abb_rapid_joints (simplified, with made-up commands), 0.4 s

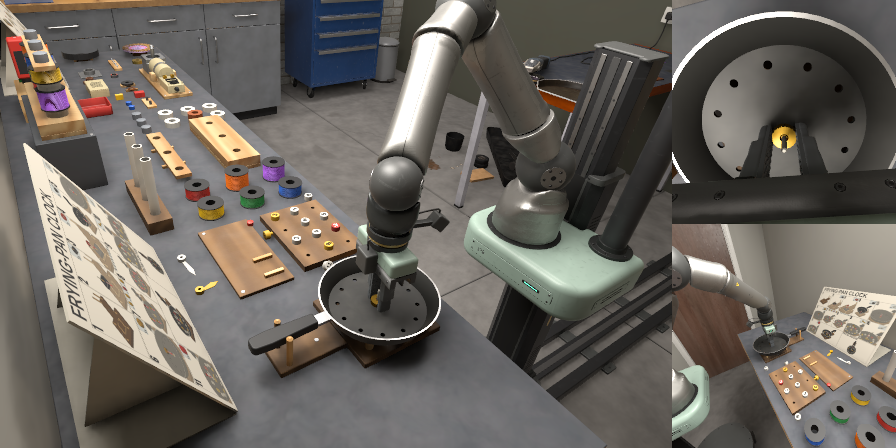R joints 36 36 56 110 -37 54 -135, 510 56 48, 0 0 -100, 13 99 0, 23. Torso joints 451. Camera 915 482 600, -48 -67 -57, -84 54 6
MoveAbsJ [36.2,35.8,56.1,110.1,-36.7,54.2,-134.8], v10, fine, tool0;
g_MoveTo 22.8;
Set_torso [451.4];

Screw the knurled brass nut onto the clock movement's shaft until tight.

MoveAbsJ [34.2,34.2,53.0,110.1,-34.2,53.0,-124.2], v40, fine, tool0;
g_MoveTo 0.0;
